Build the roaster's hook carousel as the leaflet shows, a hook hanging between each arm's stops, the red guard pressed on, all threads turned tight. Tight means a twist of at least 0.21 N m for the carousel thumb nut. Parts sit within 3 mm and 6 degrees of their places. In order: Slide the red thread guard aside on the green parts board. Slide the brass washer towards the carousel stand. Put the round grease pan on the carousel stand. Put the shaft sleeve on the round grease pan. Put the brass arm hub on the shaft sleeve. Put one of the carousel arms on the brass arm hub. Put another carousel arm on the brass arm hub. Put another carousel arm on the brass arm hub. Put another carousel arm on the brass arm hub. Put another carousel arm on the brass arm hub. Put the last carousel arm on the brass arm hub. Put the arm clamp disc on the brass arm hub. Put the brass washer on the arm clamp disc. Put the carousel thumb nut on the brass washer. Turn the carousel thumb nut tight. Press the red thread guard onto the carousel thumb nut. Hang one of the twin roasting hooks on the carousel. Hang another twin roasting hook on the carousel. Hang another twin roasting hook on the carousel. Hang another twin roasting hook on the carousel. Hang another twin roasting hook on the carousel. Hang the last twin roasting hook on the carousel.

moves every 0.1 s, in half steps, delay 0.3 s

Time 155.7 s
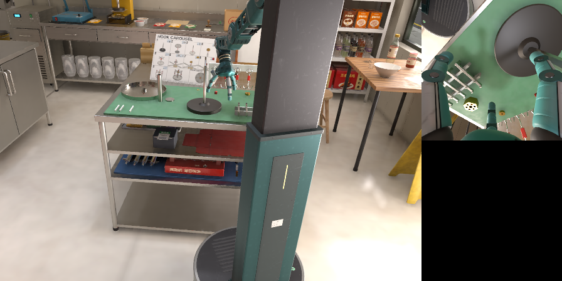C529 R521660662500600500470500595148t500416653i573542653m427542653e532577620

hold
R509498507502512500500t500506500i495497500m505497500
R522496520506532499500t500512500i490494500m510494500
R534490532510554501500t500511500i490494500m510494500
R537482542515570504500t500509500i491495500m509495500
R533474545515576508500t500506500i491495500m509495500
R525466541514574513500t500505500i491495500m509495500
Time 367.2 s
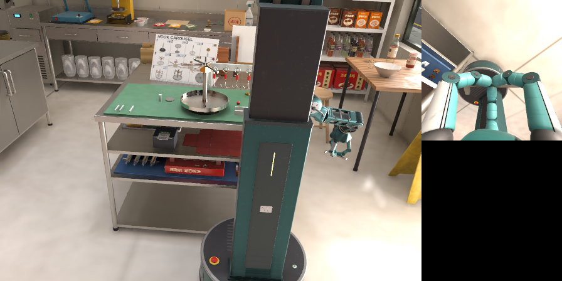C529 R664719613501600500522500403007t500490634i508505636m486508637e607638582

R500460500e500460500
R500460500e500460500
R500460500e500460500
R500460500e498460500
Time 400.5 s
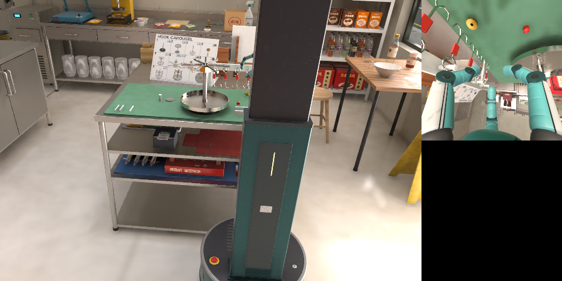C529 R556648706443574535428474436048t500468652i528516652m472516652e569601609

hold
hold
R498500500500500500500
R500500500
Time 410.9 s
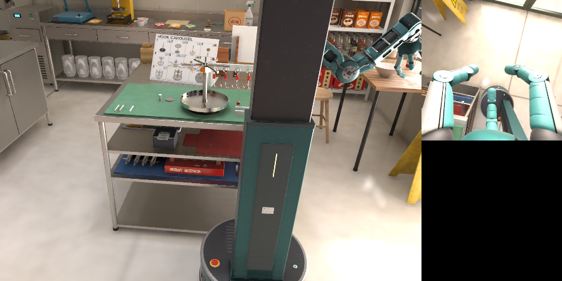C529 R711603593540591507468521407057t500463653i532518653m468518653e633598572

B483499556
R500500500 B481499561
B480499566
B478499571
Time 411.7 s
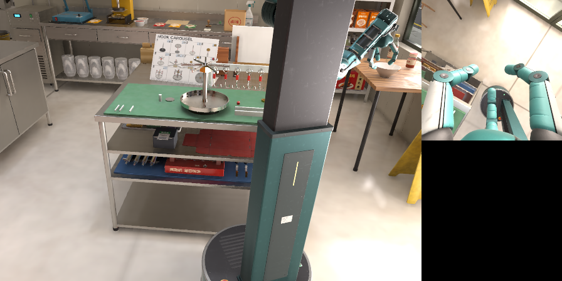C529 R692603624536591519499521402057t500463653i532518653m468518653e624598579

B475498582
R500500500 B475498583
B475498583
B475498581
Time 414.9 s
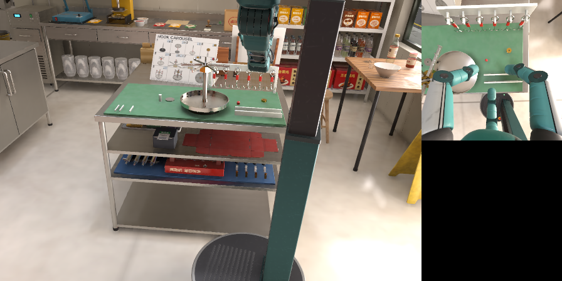C529 R547603673504591541582521446057t500463653i532518653m468518653e551598591

B567501501
B563501500
B559501499
B553501499
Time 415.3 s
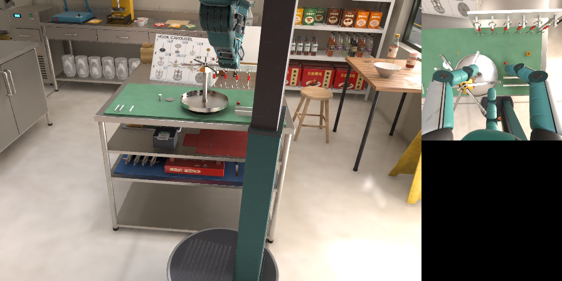C529 R517603681504591541582521446057t500463653i532518653m468518653e521598599

B547500499
B540500498
B533500499
B524500500
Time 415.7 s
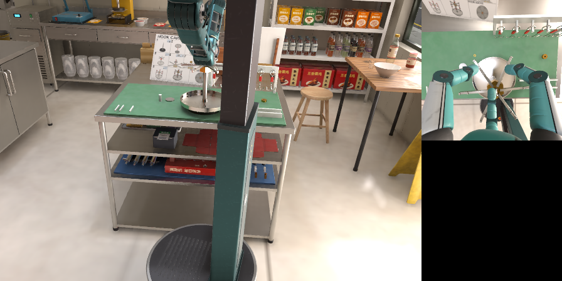C529 R492603688504591541582520447057t500463653i532518653m468518653e496598606

B515500500
B507500499
B506500493
B512500481
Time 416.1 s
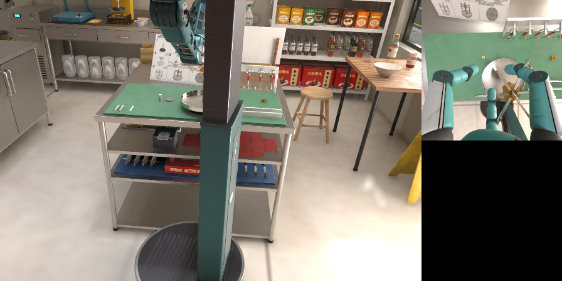C529 R480603691504591541582520447057t500463653i532518653m468518653e482598609

B522500466
R494500503 B531499453
B538498441
B543498434
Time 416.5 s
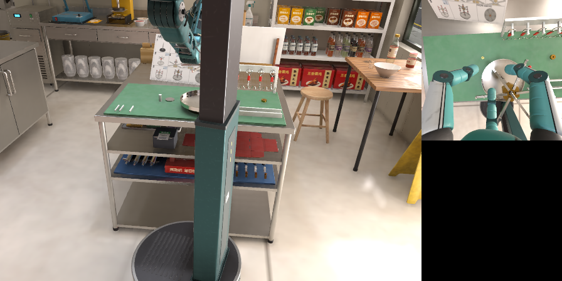C529 R483603692505591541580521444057t500463653i532518653m468518653e480598610

R502502502500502500500 B547497430
B549497427
B548497428
B544497433
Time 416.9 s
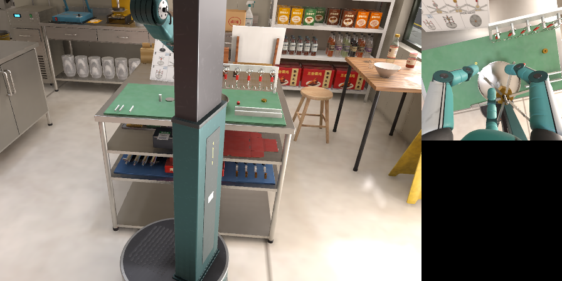C529 R493603696512591539569521430057t500463653i532518653m468518653e477597615

B539498440
B533498451
B526499462
R502498498 B516499477
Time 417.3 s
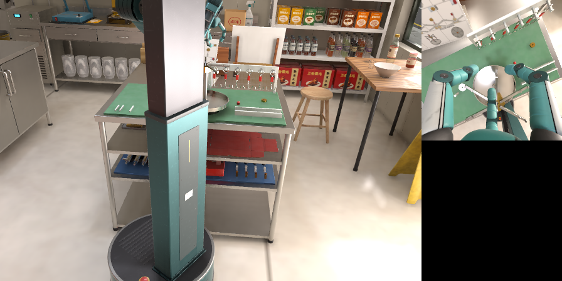C529 R507603697521591535551521417057t500463653i532518653m468518653e475598622

B507500491
R500498498500498500500
hold
hold
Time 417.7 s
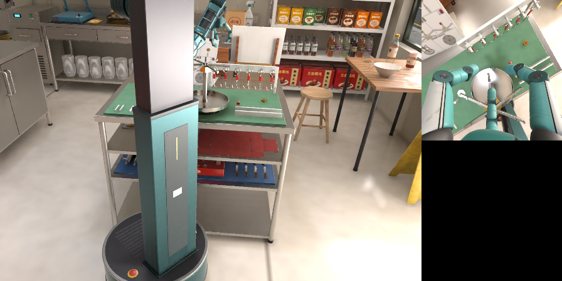C529 R514603697524591533543521412057t500463653i532518653m468518653e474598626

R498500500
hold
hold
hold
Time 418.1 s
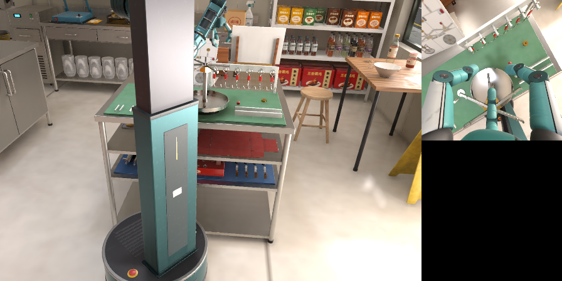C529 R514603697524591533544521412057t500463653i532518653m468518653e474597627

hold
hold
hold
Rt500493502i506504502m494503502
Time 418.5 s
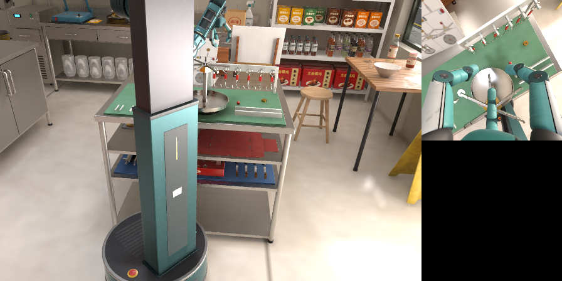C529 R514603697524591533544521412057t500463653i532518653m468518653e474598627

Rt500481503i519511504m481511503
Rt500466502i530517502m469518501
Rt500464499i532519498m467519498
Rt500474496i524514496m477513496
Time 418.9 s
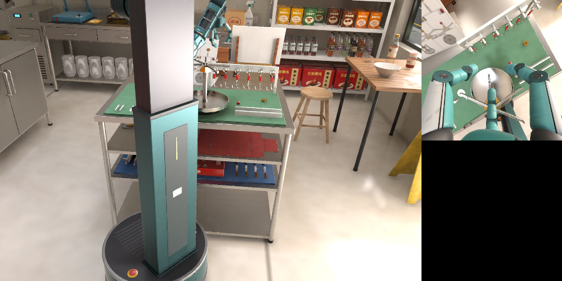C529 R514603697524591533544520412065t500459654i535520654m465520654e474598627

Rt500487497m488507497
Rt500494498
hold
hold
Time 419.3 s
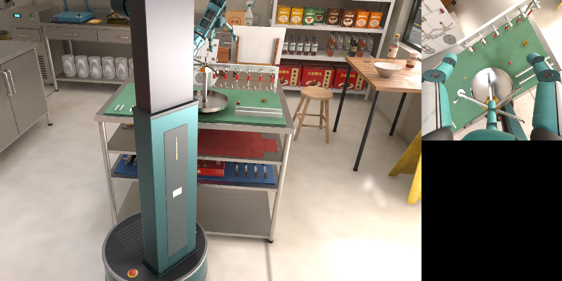C529 R514603697524591533544521412145t500419654i570541654m430541654e474598627

R491508505494486485500t500506500i498499500m503499500
R479520514486472465500t500514500i493496500m507496500
R468532522480458448500i490494500m510494500
R461538525473446439500t500509500i491495500m509495500
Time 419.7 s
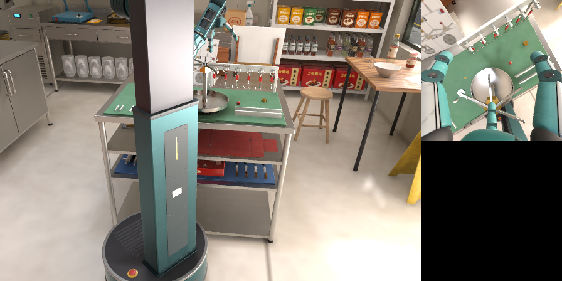C529 R514603697525591533545519413148t500415652i573542653m427542653e474598627

R457540525468438435500t500505500i491495500m509495500
R457540525468434435500t500504500i491495500m509495500
R454542521467432439500t500504500i491495500m509495500
R454542519465432442500t500506500i491495500m509495500
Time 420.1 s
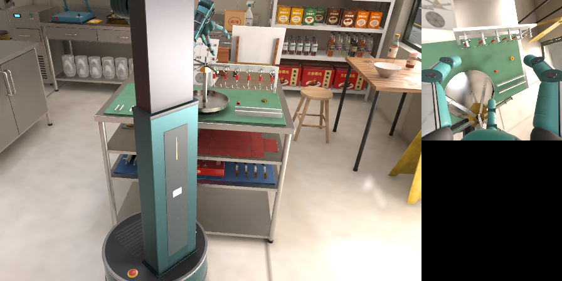C529 R507610702549582531573482434125t500431653i562536653m438536653e465601630

R452546520464430446500t500507500i491495500m509495500
R448550520462428448500t500508500i491495500m509495500
R448552518460426452500t500508500i490494500m510494500
R447554514459424454500t500508499i490494497m510494497
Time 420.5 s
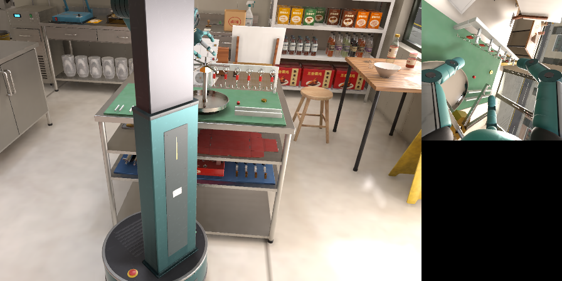C529 R498619707564564542575435485104t500437653i551529653m449529653e453607631

R445556510457422459500t500508500i490494492m510494492
R442558507455422461500t500508500i491495490m507496492
R444558500454422467500t500511495m504498493
R443560494450422471500t500512490m502499496
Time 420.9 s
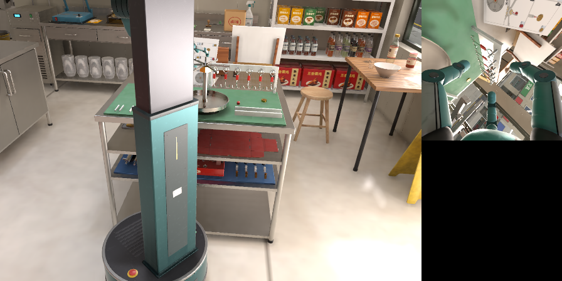C529 R486631711557558559539418542078t500447652i539522651m462522651e443612629

R442564486449422476500t500503500i497498498m504498497
R443568478447420480500t500506502i492495497m509495496
R444568472446420484500t500502496i501501500m499500500
R446568470448420488500t500505496i498499500m502499500
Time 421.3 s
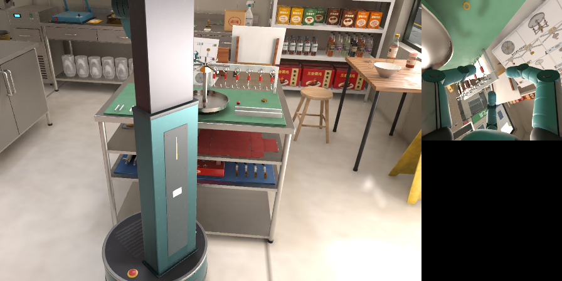C529 R473644711535569564484438576058t500461646i531518642m468518643e438615627

R448566468449418490500t500508494i493496497m507496497
R448564466450416490500t500499498i503502501m497502501
R452558467452416489500
R456556469457416491500
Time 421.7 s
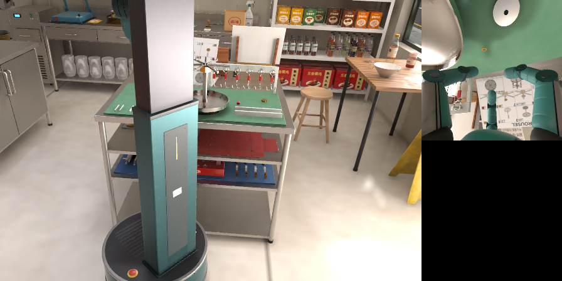C529 R461660704509589545432472568050t500465645i528516641m472516641e434616626

R467548476463422490500
R478544480469432489500
R487540489479454492500
R493538495492476497500
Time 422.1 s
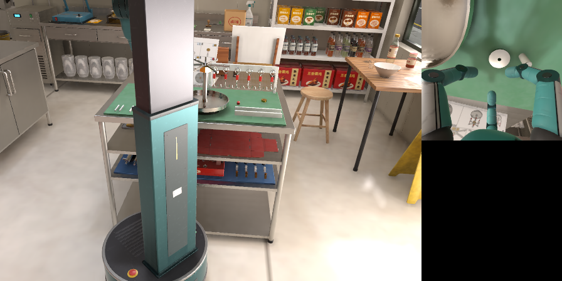C529 R450673696497599514402495519056t500464643i531518642m469518642e430616626

R498524498498490500500
hold
hold
hold
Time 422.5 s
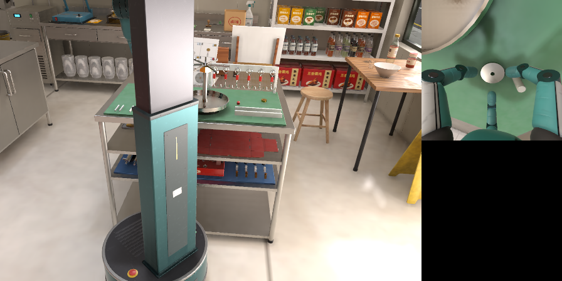C529 R448681694500600500401500489056t500463643i532518642m468518642e428616627

R498512500
R496522500502502498500
R496524500
R500522500
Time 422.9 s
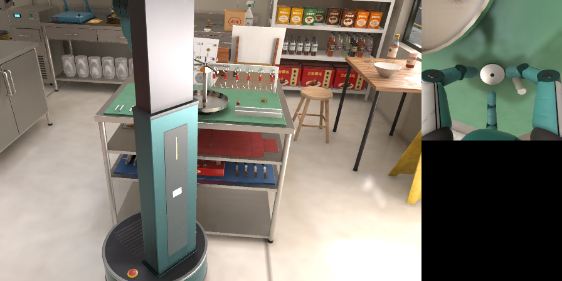C529 R448682694500600500401500489056t500463643i532518642m468518642e428616627

R502512500
hold
Rt500500499
Rt500502498i498499496m502499496
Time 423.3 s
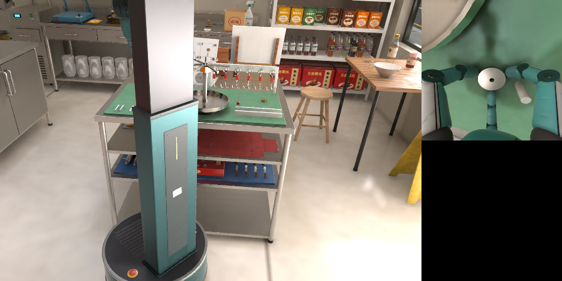C529 R448686694501600500401501490056t500464642i532518642m468518642e428615627

Rt500505494i496497494m504498494
R500502500i496497495m504497495
Ri496498498m504498498
Ri496498500m504498500
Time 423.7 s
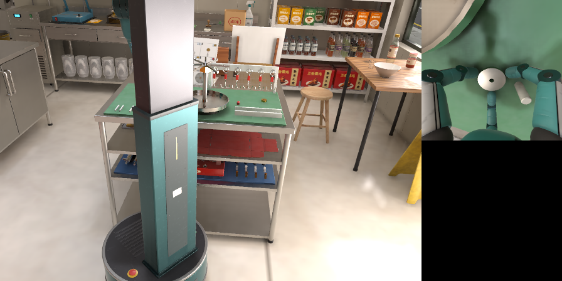C529 R448687694501600500401501490053t500465641i530517640m470518640e428615627

Rt500501500i496497500m505497500
Rt500502501i496497500m500500499
Rt500499501i499499499m501499499
Rt500501500i496498498m504498498
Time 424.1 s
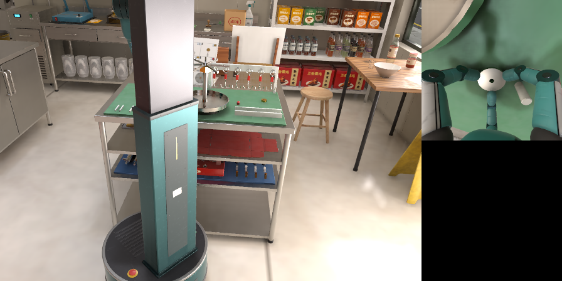C529 R447687694501600501401501490044t500469636i525515637m474515637e428615627

Rt500503498i494496496m507496496
Rt500505498i492495496m509495496
R500494500
R500486500
R500482500
R500482500
R500482500
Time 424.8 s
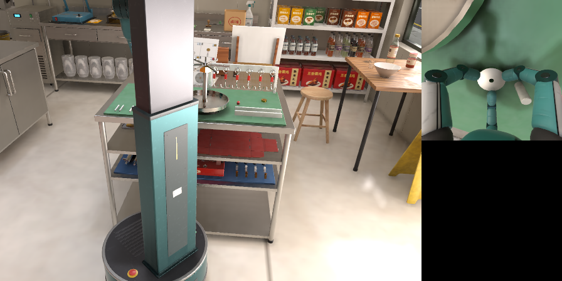C529 R447687694501600501401501490043t500469637i525514637m474515637e428615627

R500484500
R500490500
hold
hold
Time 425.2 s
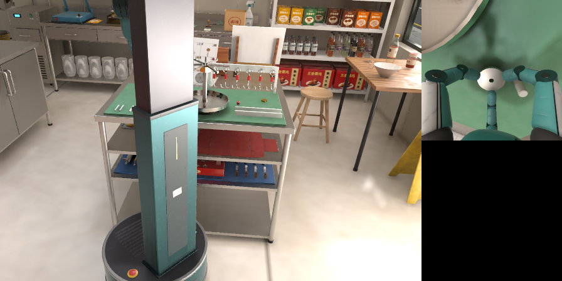C529 R448683694501600501401501490043t500469637i525514637m474515637e428616626

hold
R506466501494492497500
R512430503487486493500
R521400504483482492500
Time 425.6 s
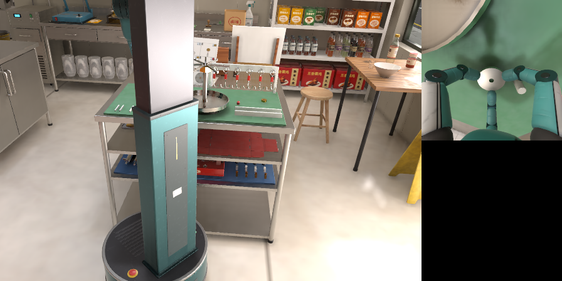C529 R448681694501600501401501490043t500469637i525514637m474515637e428616626

R526382499483484494500
R529372491487490495500
R532374484
R540376479
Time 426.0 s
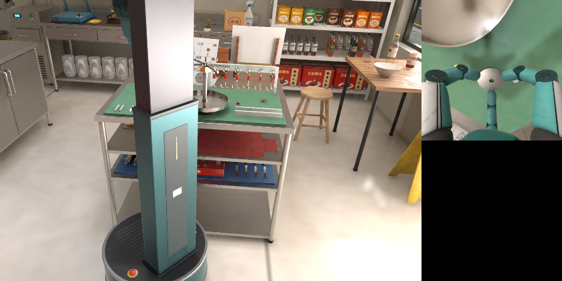C529 R451665694506599491402504479043t500469637i525514637m474515637e428614629

R552380476502500504500
R571394474507496505500
R589408468509490505500
R600424458508486503500
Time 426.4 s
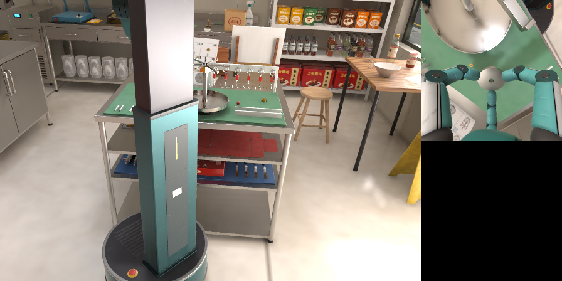C529 R459638690507599489403504476043t500469637i525514637m474515637e431611633

R605438450508486501500
R602454442508484501500
R594470441506482503500
R564496459505484506500
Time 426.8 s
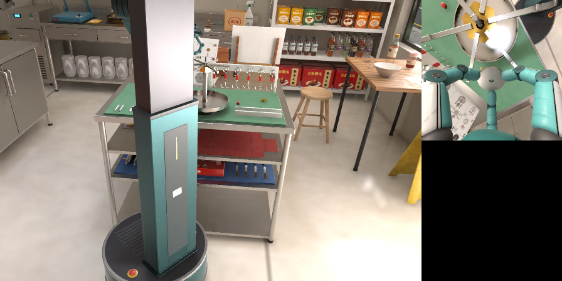C529 R475620684504600495405503470043t500469637i525514637m474515637e443607635

R530516478503488506500
R509516493500492504500
hold
hold
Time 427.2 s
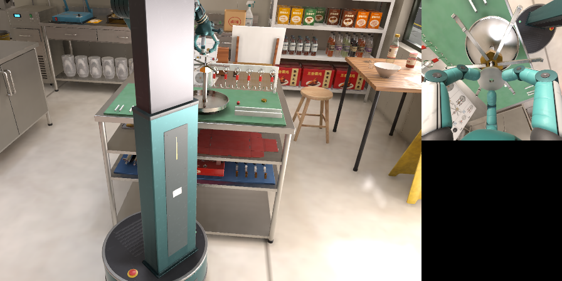C529 R495615672501600501409501458043t500469637i525514637m474515637e456607629

hold
hold
hold
R500504498
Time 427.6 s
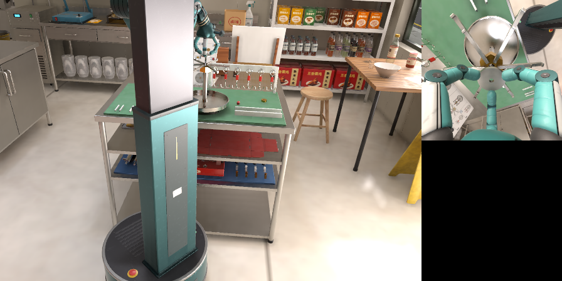C529 R496616672500600501411500455043t500469637i525514637m474515637e457608627

R502510498
R502512500
R500514500
R500522500
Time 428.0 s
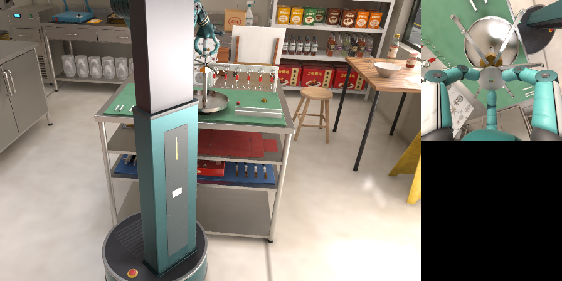C529 R496617672500600501410500455043t500469637i525514637m474515637e457609627

R500528500
R500532498
R500532498
R500520500
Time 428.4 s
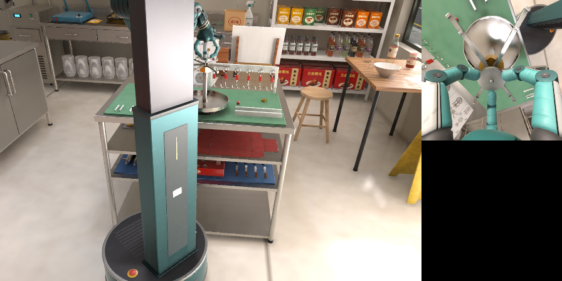C529 R496621672500600501410500455043t500469637i525514637m474515637e456610625

R498506500
hold
hold
Rt500503499i494497497m507496497
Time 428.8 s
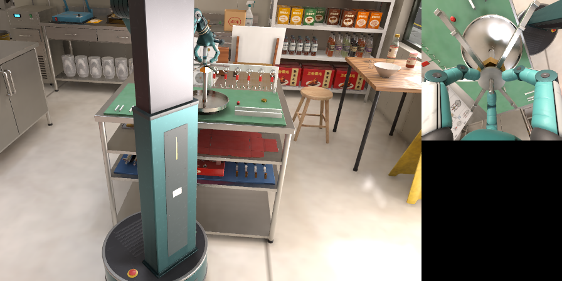C529 R496626672500600501410500456043t500469637i525514637m474515637e454613622

Rt500501500i498499499m503499499
Rt500499501i501500500m499500500
Ri501501500m499501500
Rt500498503i502501500m498501500
Rt500497505i503502500m497502501
Rt500492509i506503505m494503506
Rt500494505
Rt500499499i504502504
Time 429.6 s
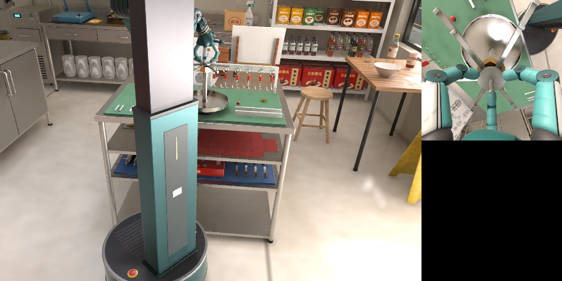C529 R496626672500600501410500455046t500467639i526515637m473516637e454613622

Rm500500501
R500494500
R500468500t500502498
R498446502t500503497i497498496m503499496
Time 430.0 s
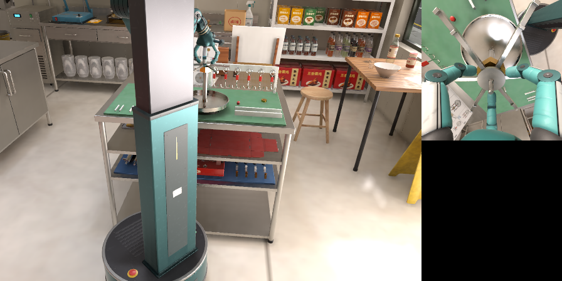C529 R496627672500600501410500455059t500461645i532518642m467519643e454613622

R488458517498504500500t500510494i492496494m507496493
R472486537494506501500t500510495i490494495m510494494
R452508570494498499500i491495498m509495497
R435520598498492496500t500504499i495497499m505497499
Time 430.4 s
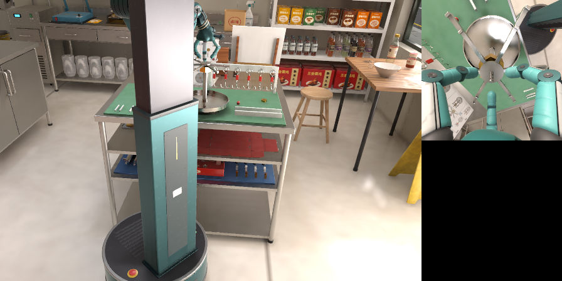C529 R496620672500600501410501455055t500465641i531518641m469518642e456611625

R426532607501488494500i496498500m504498500
R429544601501486494500t500503500
R439572583498488496500t500504499i499499499m501500499
R451598564494492497500t500505499i497498498m502499498
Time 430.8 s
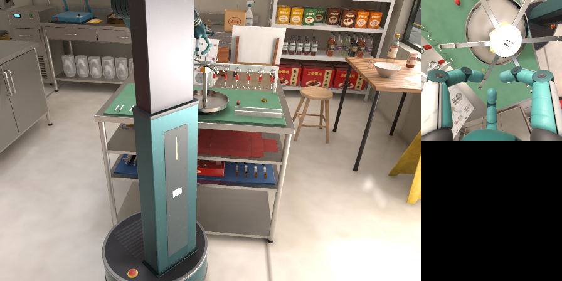C529 R484621689502600497411500454032t500475637i521512637m479512636e450606634

R465618548492494497500t500499500i499499500m501500500
R478628539496494496500t500500499i497498499m503498499
R485630530504498498500t500499501i501501501m500500501
R490628517508506503500
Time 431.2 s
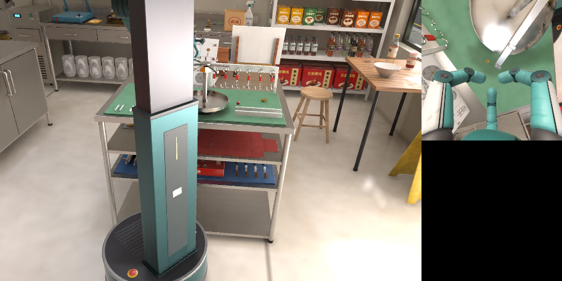C529 R473636705505600494415501448026t500479636i518511636m481511635e441603639

R494604505513514509500t500500501
R499576494515522510500
R501540494511516507500
R502514496
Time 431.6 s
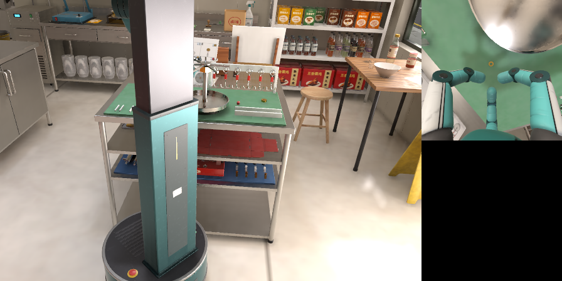C529 R469666711504600494414500448026t500478637i518510636m482510636e439602641

hold
R500500500
hold
R500500500
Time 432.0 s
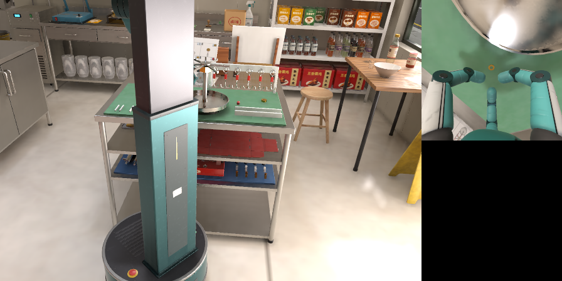C529 R469673711500600500410500456026t500478637i518511636m482511636e440603640

R500510500e500512498
R500526500e500528498
R500540500e500540500
R500542500e500544500
R500534500e500538498
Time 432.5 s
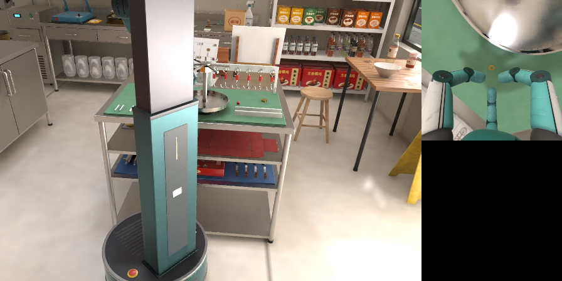C529 R469674711500600500410500456026t500478637i518511636m482511636e440604640

R500518500e500520498
hold
hold
hold
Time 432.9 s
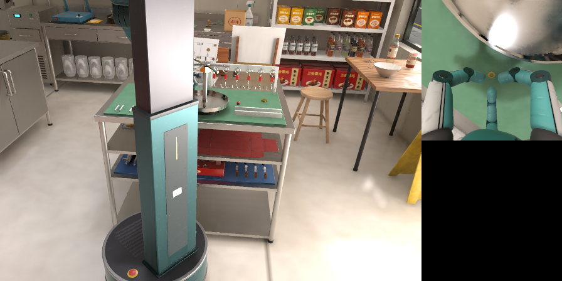C529 R469683711500600500410500456026t500478637i518511636m482511636e440613640

R500500500
hold
R500506500
R498516500
R498520500
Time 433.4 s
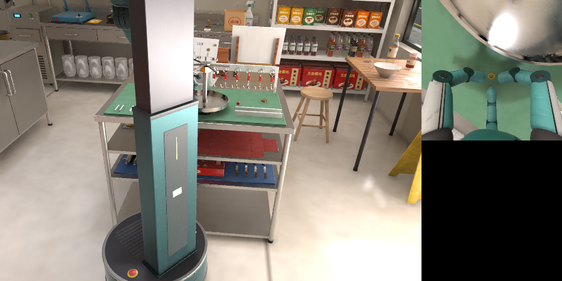C529 R469683711500600500410500456026t500478637i518511636m482511636e440613640

R498520500
R500514500
hold
R500500500502500500500
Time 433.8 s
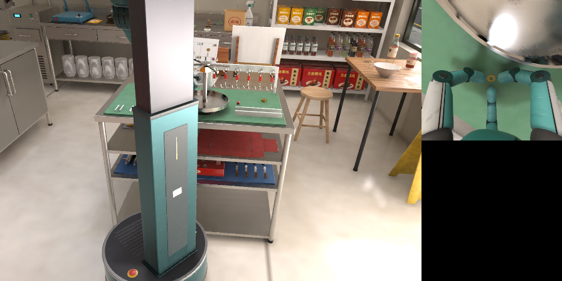C529 R469686711500600500410500456026t500478637i518511636m482511636e440612641

Rt500502500i499500500
Rt500506500i496498500m504498500
hold
Rt500505500i496498500m504498500
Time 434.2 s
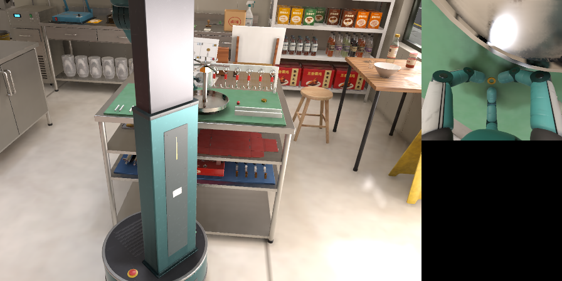C529 R469688711500600500410500456026t500478637i518511636m482511636e440612641

Rt500504500i496498500m504498500
Rt500504500i496498500m504498500
Rt500504500i496498500m504498500
Rt500504500i496497500m504498500
